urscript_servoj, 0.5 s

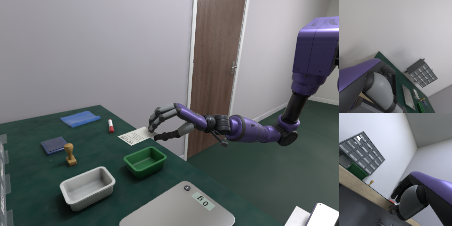R joints -15 7 29 124 -33 -13 47, 639 -743 9, 77 -44 -46, 39 -23 89, 23, tips 26 57 217, 37 107 219, 7 106 219, -22 108 213, -48 111 191. L joints 8 15 -13 140 34 -57 83, 636 68 182, 23 -97 -11, -96 -24 11, 168, tips 26 18 216, 37 -182 218, 7 -183 219, -22 -184 213, -49 -181 180. Torso joints 416. Camera 1084 -145 389, -62 -70 -36, -76 65 2
servoj([-0.2627, 0.1272, 0.4992, 2.1586, -0.5728, -0.2282, 0.8161]) # right
rq_move(219) # right
set_thumb([0.026, 0.057, 0.217]) # right
set_index([0.037, 0.107, 0.219]) # right
set_middle([0.007, 0.106, 0.219]) # right
set_ring([-0.022, 0.108, 0.213]) # right
set_little([-0.048, 0.111, 0.191]) # right
servoj([0.1372, 0.2649, -0.2225, 2.4379, 0.5992, -0.9881, 1.4562]) # left
rq_move(0) # left
set_thumb([0.026, 0.018, 0.216]) # left
set_index([0.037, -0.182, 0.218]) # left
set_middle([0.007, -0.183, 0.219]) # left
set_ring([-0.022, -0.184, 0.213]) # left
set_little([-0.049, -0.181, 0.180]) # left
set_torso([0.416])

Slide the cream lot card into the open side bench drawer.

servoj([-0.2647, 0.1301, 0.4987, 2.1588, -0.5699, -0.2293, 0.8180]) # right
rq_move(240) # right
set_thumb([0.027, 0.063, 0.217]) # right
set_index([0.037, 0.099, 0.219]) # right
set_middle([0.007, 0.098, 0.219]) # right
set_ring([-0.022, 0.098, 0.213]) # right
set_little([-0.048, 0.102, 0.191]) # right
